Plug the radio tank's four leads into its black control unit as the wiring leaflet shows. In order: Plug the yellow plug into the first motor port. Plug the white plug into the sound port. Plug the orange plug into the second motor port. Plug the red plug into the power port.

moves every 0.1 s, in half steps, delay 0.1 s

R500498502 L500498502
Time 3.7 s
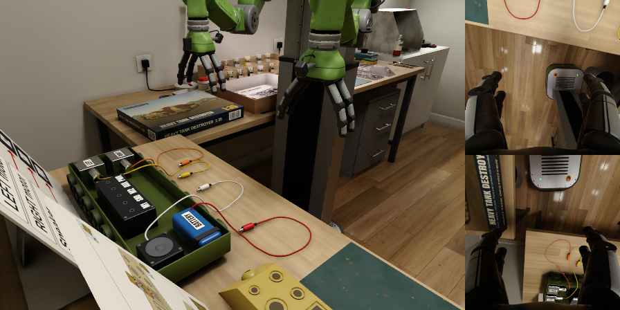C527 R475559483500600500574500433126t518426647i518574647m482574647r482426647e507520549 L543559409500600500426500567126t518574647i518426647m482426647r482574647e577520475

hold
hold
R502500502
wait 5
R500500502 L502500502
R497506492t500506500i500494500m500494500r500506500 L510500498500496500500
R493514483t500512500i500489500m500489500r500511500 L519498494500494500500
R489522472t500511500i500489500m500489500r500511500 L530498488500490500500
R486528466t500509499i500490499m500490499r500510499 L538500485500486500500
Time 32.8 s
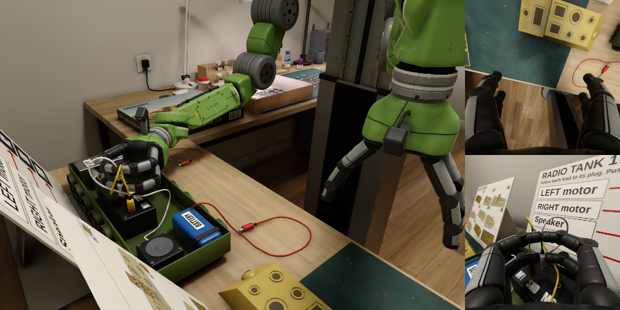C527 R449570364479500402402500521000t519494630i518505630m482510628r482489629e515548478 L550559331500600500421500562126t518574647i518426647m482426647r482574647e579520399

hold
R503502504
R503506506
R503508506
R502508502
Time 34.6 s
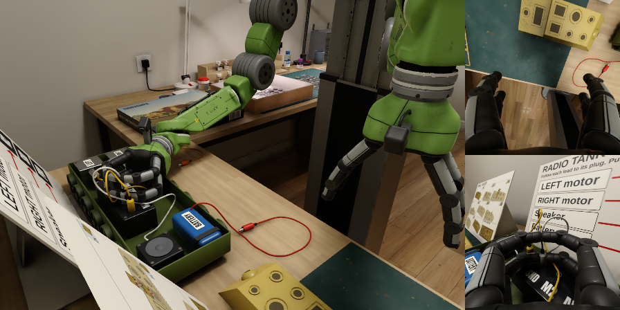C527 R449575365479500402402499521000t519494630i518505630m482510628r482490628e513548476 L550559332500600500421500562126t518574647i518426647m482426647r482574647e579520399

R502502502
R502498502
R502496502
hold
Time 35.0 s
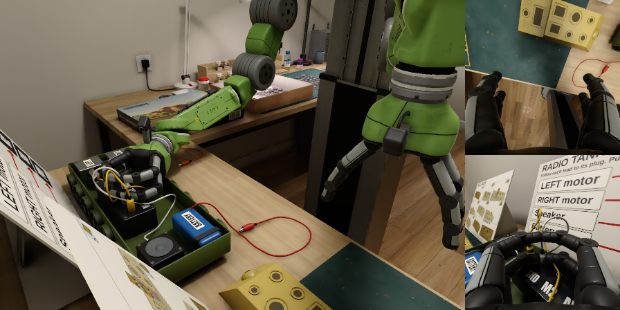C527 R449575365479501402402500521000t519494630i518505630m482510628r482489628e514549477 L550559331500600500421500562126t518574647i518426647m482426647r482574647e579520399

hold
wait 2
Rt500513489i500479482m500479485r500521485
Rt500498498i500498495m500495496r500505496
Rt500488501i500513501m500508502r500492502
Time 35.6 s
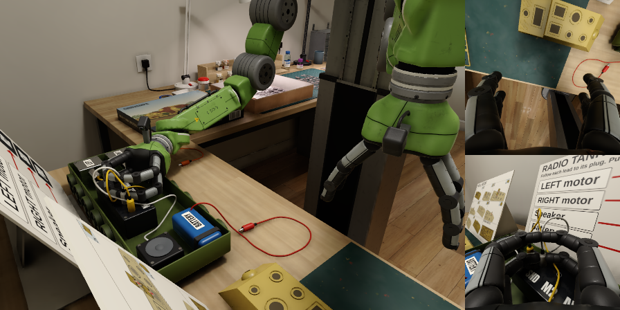C527 R449575365479501402402500521000t518494630i518505630m482511629r482489629e514549477 L550559331500600500421500562126t518574647i518426647m482426647r482574647e579520399

R500498500t500486502i500516501m500510502r500490502
Rt500488502i500516502m500510502r500490502
Rt500495500i500507501m500506501r500495501
Rt500500499m500501500r500499500
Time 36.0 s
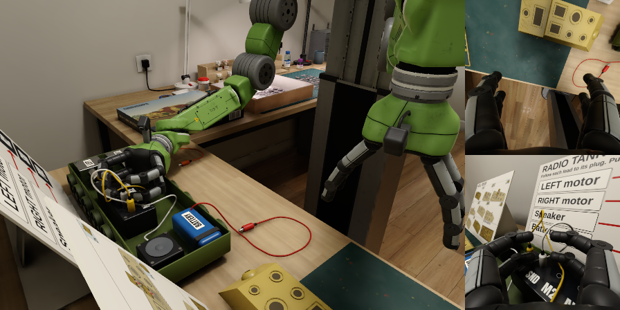C527 R449575364479500402402500521025t519479631i518520630m482520630r482480631e514549477 L550559331500600500421500562126t518574647i518426647m482426647r482574647e579520399

Rt500501500i500499500m500499500
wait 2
R506492519498502502500t500497500i500503500m500503500r500497500
R511484537496504503500t500491500i500509500m500509500r500492500
R515478558495506505500t500487502i500514503m500514503r500487503
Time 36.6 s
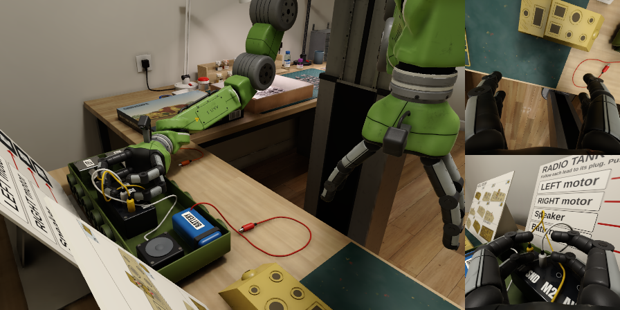C527 R449574366478500402402499522025t519479631i518520630m482520630r482479631e515549478 L550559331500600500421500562126t518574647i518426647m482426647r482574647e579520399

R518470576493508507500t500486508i500517511m500517511r500483511
R522470589494508513500t500484515i500513514m500513514r500487514
R525470595500506522500i500511512m500511512r500489512
R527474591509498537500t500494507
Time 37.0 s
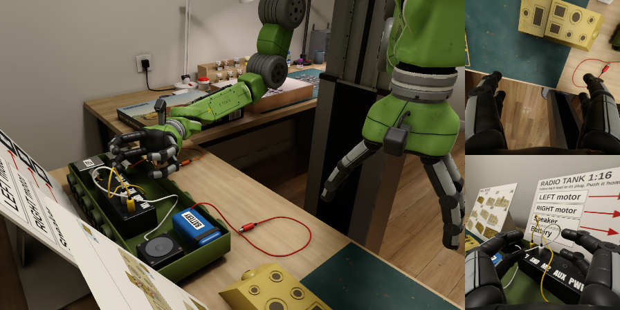C527 R453569381473496404404494527061t519462640i518539641m482539641r482461641e526550490 L550559331500600500421500562126t518574647i518426647m482426647r482574647e579520399

R527478580520488551500r500497502
R525486571527482558500
R522492563531480561500
R520500555537478560500
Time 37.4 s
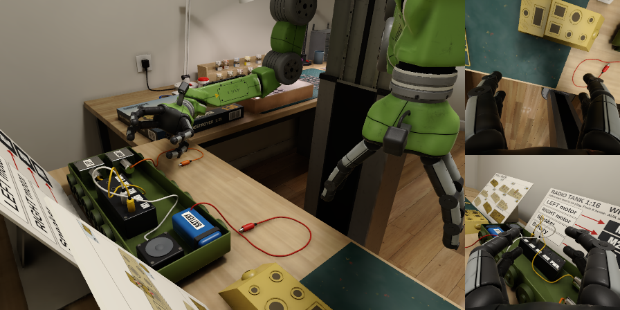C527 R459564399481501402411459518073t519456647i518544647m482544647r482456647e538549496 L550559331500600500421500562126t518574647i518426647m482426647r482574647e579520399

R519502549541474558500
R519506547543470557500
R516510546547466557500
R514514542551464556500
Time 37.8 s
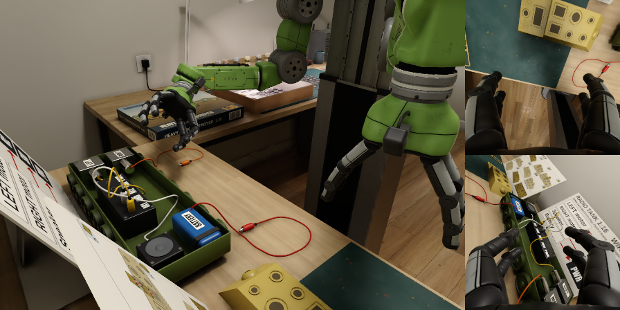C527 R463565410494524403437424485073t519456647i518544647m482544647r482456646e541548496 L550559331500600500421500562126t518574647i518426647m482426647r482574647e579520399

R511516541554460553500
R511518539556456551500
R509520537558452548500
R506522535559450544500e457500487
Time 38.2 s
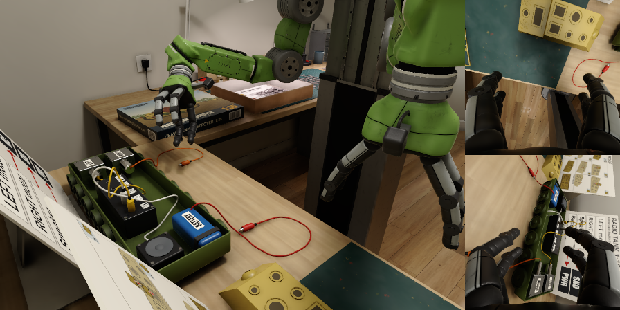C527 R467570419503559419481421442073t519456647i518544647m482544647r482455646e536547494 L550559331500600500421500562126t518574647i518426647m482426647r482574647e579520399

R504524534560448540500e454500484
R502526532563446535500e453496478
R501528528565444531500e457494473
R500530522559448524500e462494468
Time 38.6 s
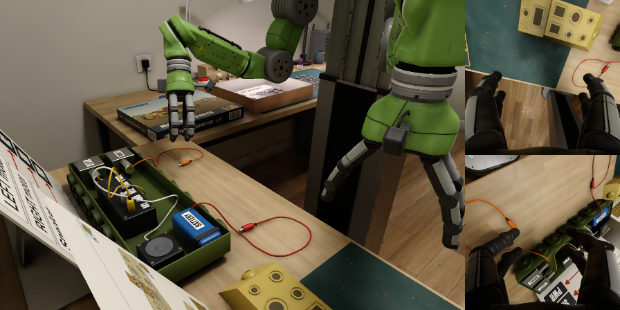C527 R468576427505589455529455415072t519456647i518544647m482544647r482455646e528547491 L550559331500600500421500562126t518574647i518426647m482426647r482574647e579520399

R499528516554454517500
R500522510543466511500
R499514506527478505500
R501508504514488501500
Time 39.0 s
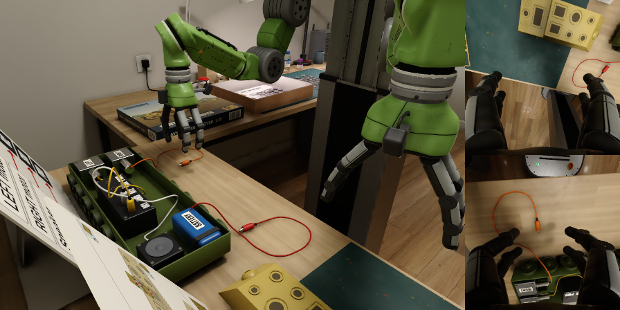C527 R467583432501600494561495421072t519456647i518544647m482544647r482455646e521545485 L550559331500600500421500562126t518574647i518426647m482426647r482574647e579520399

hold
hold
hold
hold
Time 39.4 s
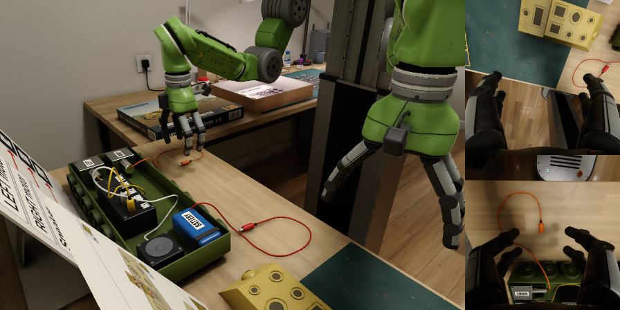C527 R467584432500600500566500424072t519456647i518544647m482544647r482455646e520545483 L550559331500600500421500562126t518574647i518426647m482426647r482574647e579520399

R503504506t500505494i500495493m500495493r500506492
R505508507t500509489i500489486m500489486r500512485
R508512509t500511485i500489485m500489485r500512486
R510514510t500510489i500490490m500490490r500511491
R510516510t500507495i500490496m500490496r500510497
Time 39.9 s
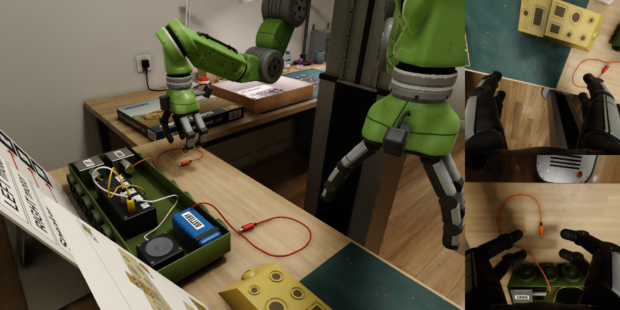C527 R468585433500600500565500424052t519465636i518533635m482533635r482467634e521546484 L550559331500600500421500562126t518574647i518426647m482426647r482574647e579520399

R508518509i500490499m500490499r500506499
R508518509t500503500i500495500m500495500r500505500
R508518509t500505500i500495500m500495500r500505500
R508518509t500508500
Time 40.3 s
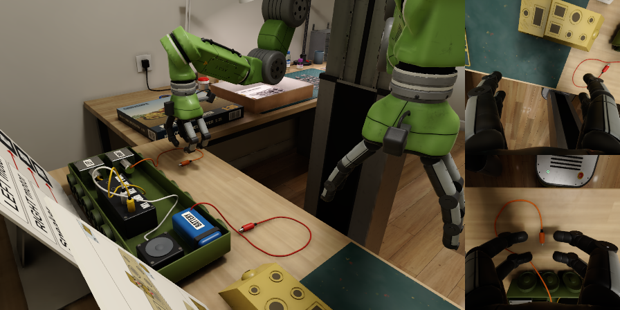C527 R470589435500600500565500424035t519472631i518523631m482523631r482476631e523547487 L550559331500600500421500562126t518574647i518426647m482426647r482574647e579520399

R505518507t500506497i500492496m500492496r500507496
R507520507t500500499i500499500m500499500r500501500
R505520507t500500499i500497499m500497499r500503499
R505520507t500507497i500488495m500488495r500512495
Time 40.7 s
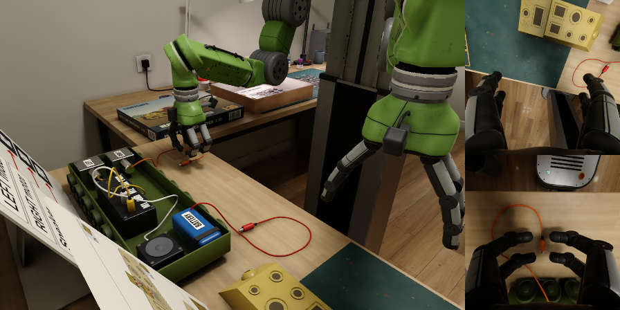C527 R471594436500600500565500424022t519479629i518517629m482518629r482482629e525548488 L550559331500600500421500562126t518574647i518426647m482426647r482574647e579520399

R505520505t500502501i500502501m500502501r500499501
R505520505
R503520504
R503518504
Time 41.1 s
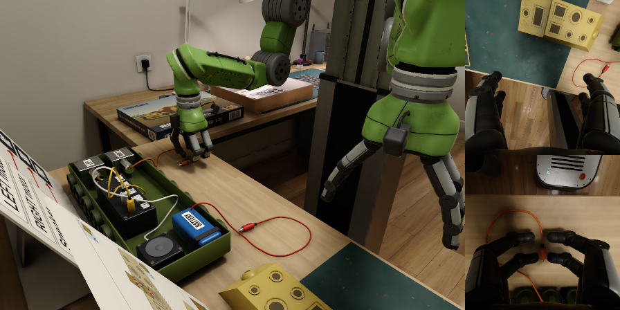C527 R472599437500600500565500424019t519481630i518516629m482516629r482484629e527549490 L550559331500600500421500562126t518574647i518426647m482426647r482574647e579520399

R502516502
R502512502r500499500
R502508502
R503506504
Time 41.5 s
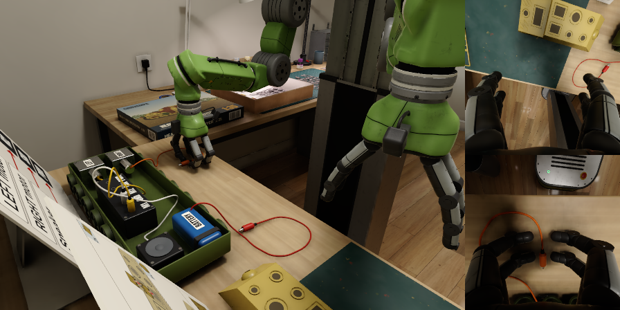C527 R472602437500600500565500424023t519480630i518520630m482520630r482481630e527550490 L550559331500600500421500562126t518574647i518426647m482426647r482574647e579520399

hold
Rr500499501
hold
Rt500503501i500498501m500498501r500502501
Rt500505501i500496501m500496501r500504501
hold
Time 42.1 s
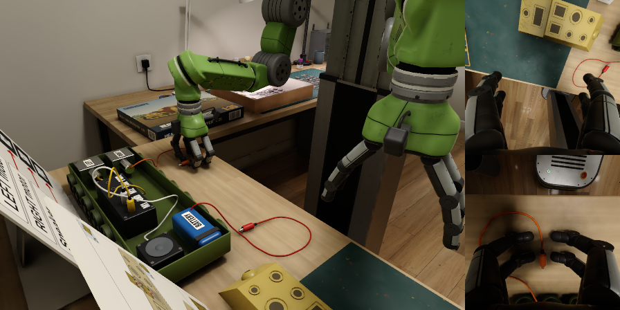C527 R472602437500600500565500424021t519482630i518519630m482519630r482481630e527550490 L550559331500600500421500562126t518574647i518426647m482426647r482574647e579520399

Rt500503500i500495500m500495500r500505500
Rt500503500i500495500m500495500r500505500
Ri500495500m500495500r500505500
Rt500503500i500496500m500496500r500505500
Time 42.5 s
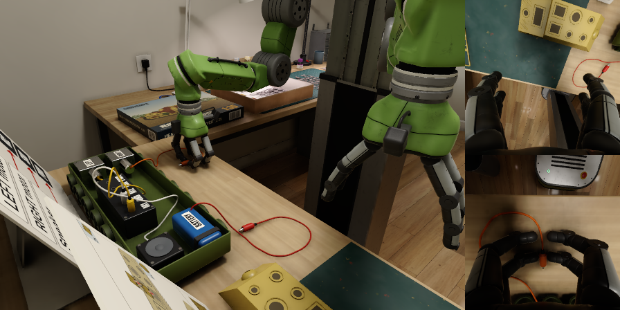C527 R472602438500600500565500424011t519486630i518513630m482514630r482487630e527550490 L550559331500600500421500562126t518574647i518426647m482426647r482574647e579520399

Rt500503500i500496500m500501500r500499500
Rt500503500i500496500
Rt500503500i500496500
Rt500503501i500496501
